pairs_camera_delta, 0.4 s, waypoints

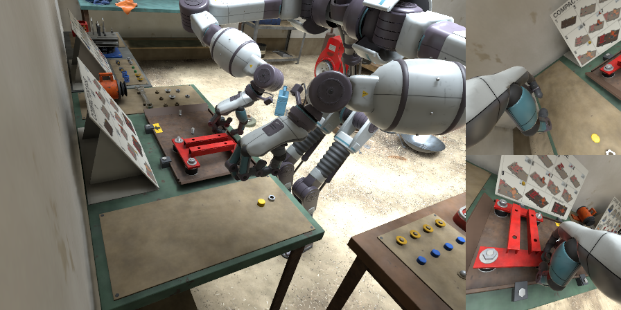R -23 -77 1088, -13 81 57, -99 -12 -5, 13, tips 24 36 133, 26 84 136, 9 54 92. L 48 55 695, -12 81 57, 92 -12 37, 16, tips 24 -33 133, 26 -84 135, 9 -54 93. Base. Camera 608, 12 -81 -57

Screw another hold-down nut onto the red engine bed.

R: position x=-23 y=-5 z=+3 rotation rx=+0.2 ry=+0.3 rz=-0.2 grip=-2 thumb thumb_x=+0 thumb_y=+0 thumb_z=+0 index index_x=+0 index_y=-4 index_z=-1 middle middle_x=+0 middle_y=+0 middle_z=+0 | L: position x=+0 y=-2 z=+0 rotation rx=-0.1 ry=+0.0 rz=+0.0 grip=-1 thumb thumb_x=+0 thumb_y=+0 thumb_z=+0 index index_x=+0 index_y=+0 index_z=+0 middle middle_x=+0 middle_y=+0 middle_z=-1 | base forward=+0 left=+0 turn_left=+0.0
